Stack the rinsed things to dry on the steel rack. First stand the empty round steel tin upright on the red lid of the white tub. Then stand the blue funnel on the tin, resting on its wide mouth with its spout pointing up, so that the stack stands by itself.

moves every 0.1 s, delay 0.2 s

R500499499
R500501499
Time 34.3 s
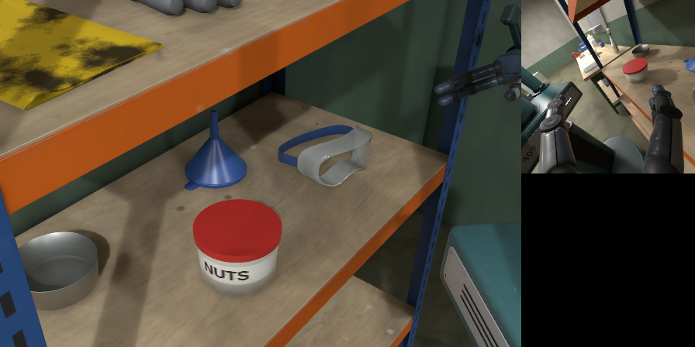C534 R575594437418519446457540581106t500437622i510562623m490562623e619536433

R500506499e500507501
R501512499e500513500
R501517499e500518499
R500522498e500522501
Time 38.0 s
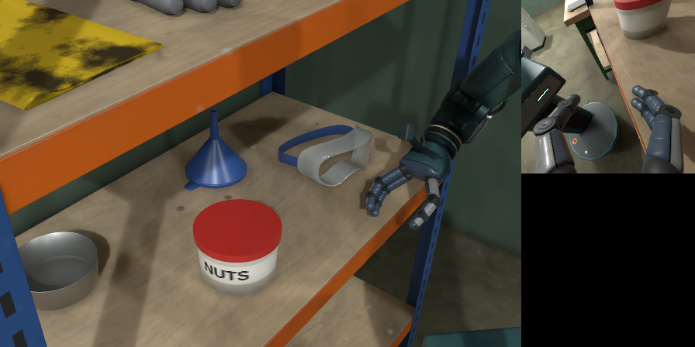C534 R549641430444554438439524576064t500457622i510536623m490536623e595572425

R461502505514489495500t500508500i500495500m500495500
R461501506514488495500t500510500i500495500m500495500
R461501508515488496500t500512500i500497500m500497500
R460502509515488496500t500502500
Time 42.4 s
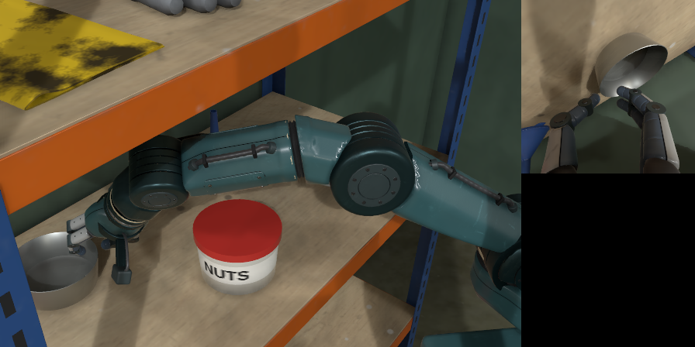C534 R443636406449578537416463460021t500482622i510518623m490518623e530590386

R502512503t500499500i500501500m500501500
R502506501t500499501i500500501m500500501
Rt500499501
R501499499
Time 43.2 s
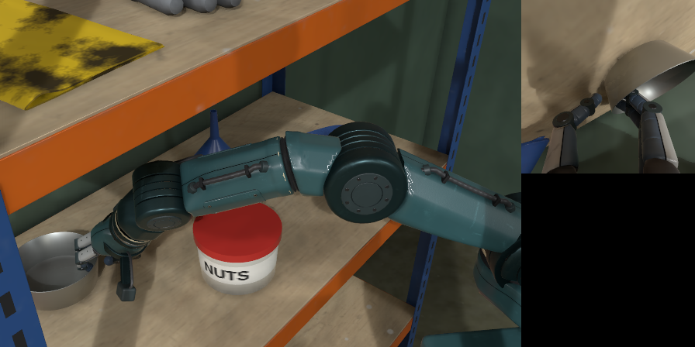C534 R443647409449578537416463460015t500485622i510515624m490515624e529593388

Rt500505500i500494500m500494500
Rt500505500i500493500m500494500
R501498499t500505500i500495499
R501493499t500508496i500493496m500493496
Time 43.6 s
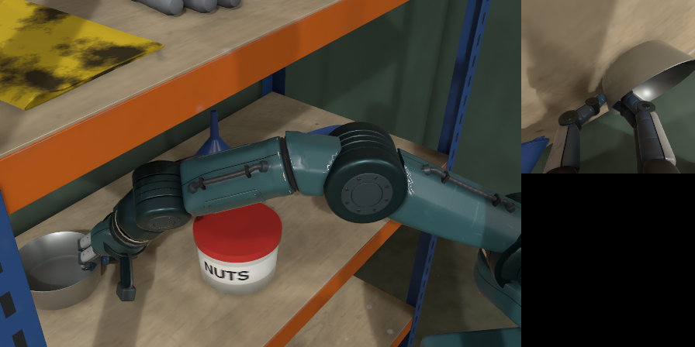C534 R443646409449578537416463460002t500491622i510508624m490508624e529593388

R502487499t500517490i500487492m500487492
R502482499t500522485i500482489m500482489
R502479500501500501500i500483491
R502482500i500482491m500481490
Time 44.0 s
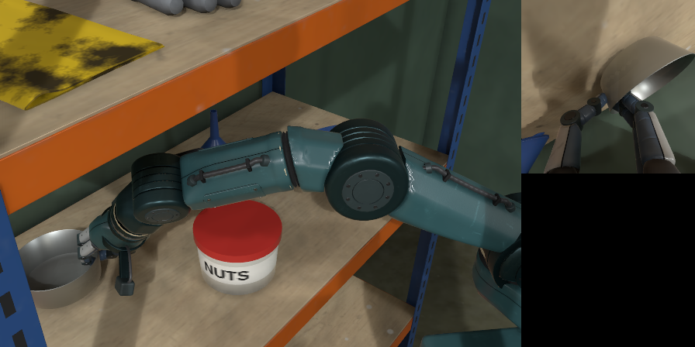C534 R443643409449578537416464460000t500494622i510506623m490506623e529592388

R501488499t500520488
R501493499
hold
hold
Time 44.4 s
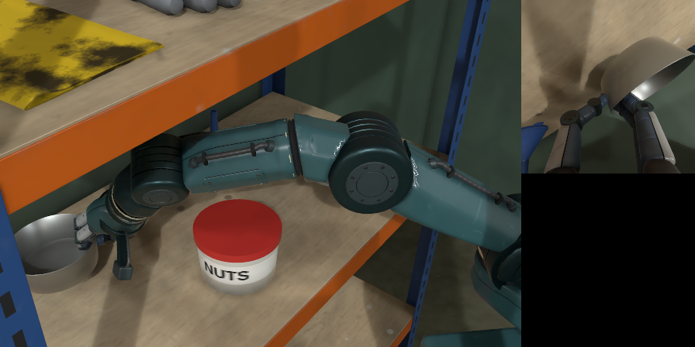C534 R442637409448577538416463460000t500494621i510506623m490506623e530590387

hold
R511495500
R523489501e520490504
R536483502499499502500e533485508
R545479503e542477508
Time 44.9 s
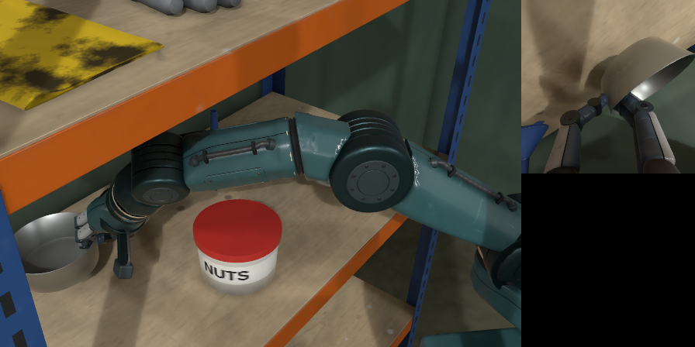C534 R443636409448577538416463460000t500494621i510505623m490506623e532588388

R551478504499499502500e546473507
R551479504499499502500e549475506
R552481505499499502500e550477506
R553484506e551478504
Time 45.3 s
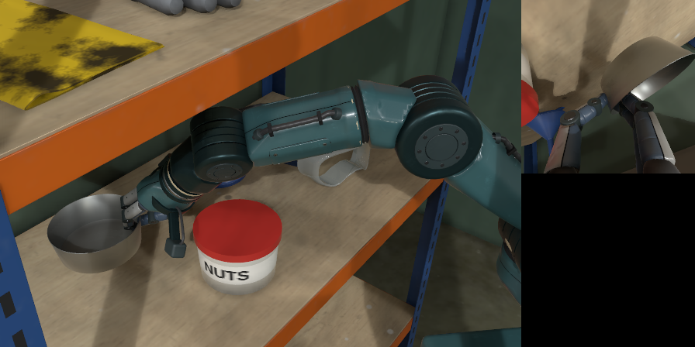C534 R461628410446576536418461459000t500494621i510505623m490506623e550579391

R552487507499499501500e550482503
R549491507499499502500
R545494507
R540497506499499501500
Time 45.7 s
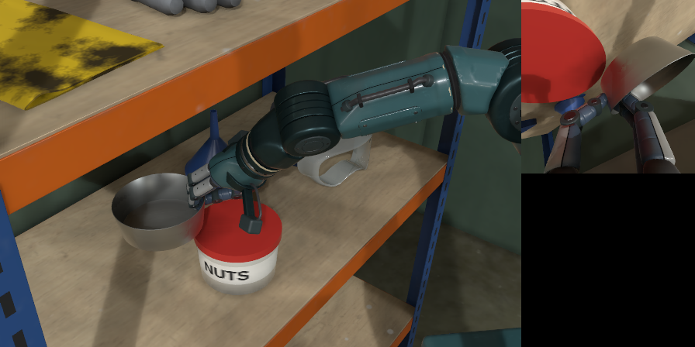C534 R483621413443574535419458458000t500494621i510505623m490506623e573570393

R535500505i500482490m500480489
R530503504500499501500
R521508503
R512512502
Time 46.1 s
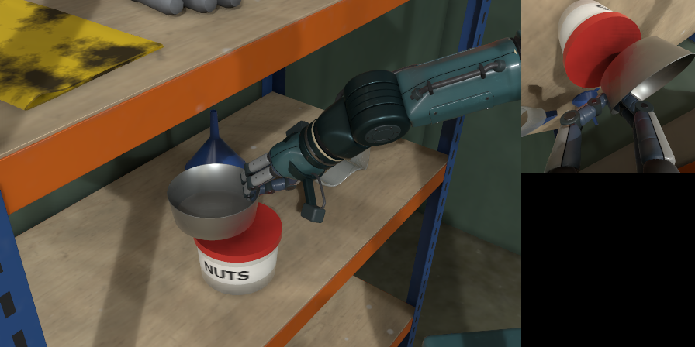C534 R500620416441573534421456458000t500494621i510505623m490506623e590565392

R505512500499500500500
R502509500
R502505499
hold
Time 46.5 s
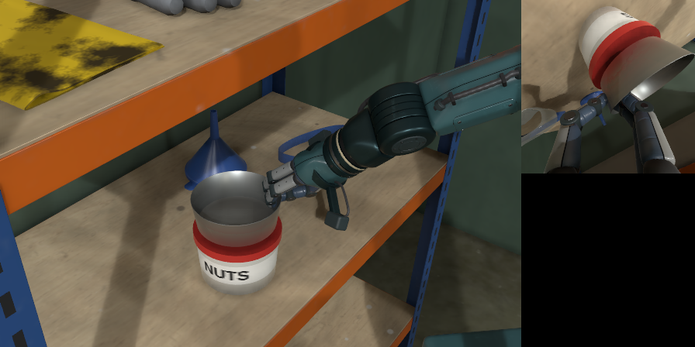C534 R506624417440573533422455457000t500494621i510505623m490506623e594564392

hold
hold
Rt500515492i500486493m500485492
Rt500505498i500495498m500495498
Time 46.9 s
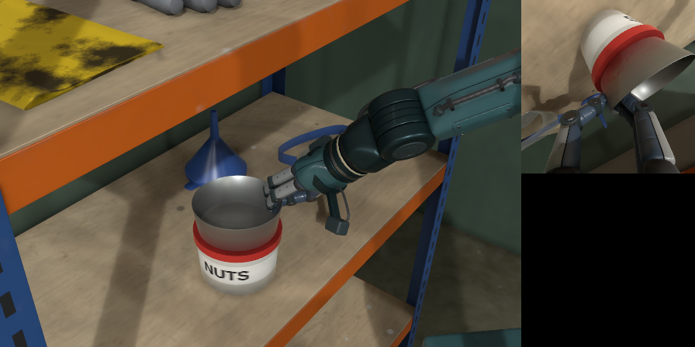C534 R506626417440573533421455458000t500494621i510505623m490506623e594565392

Rt500499500i500501500m500501500
Rt500498500i500502500m500502500
Rt500497500i500503500m500503500
Rt500496500i500504500m500504500
Rt500493500i500507500m500507500
Rt500495500m500505499
hold
Rm500501500
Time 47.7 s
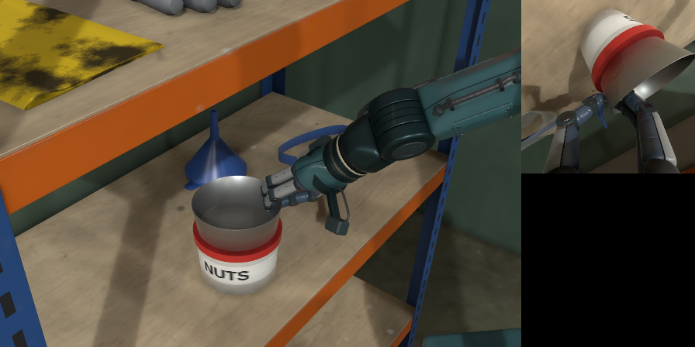C534 R506626417440573533422455458009t500488622i510511624m490511624e594565392

R501497500t500497500i500503499m500503500
R501489500
R500479501501500500500t500496500i500504500m500504500
R498473511504501500500t500494500i500505500m500506500
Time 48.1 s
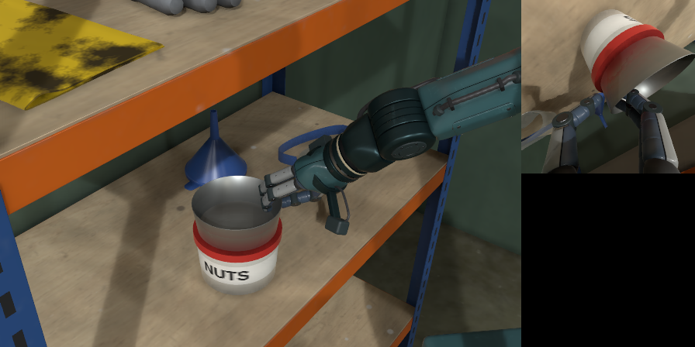C534 R506626417440573533422455458015t500485622i510515624m490514623e594565392

R495473523509501500500
R492485537513501500500t500495500i500505500m500505500
R490500546517501500500t500496500i500505500m500504500
R489510549519501500500m500503500
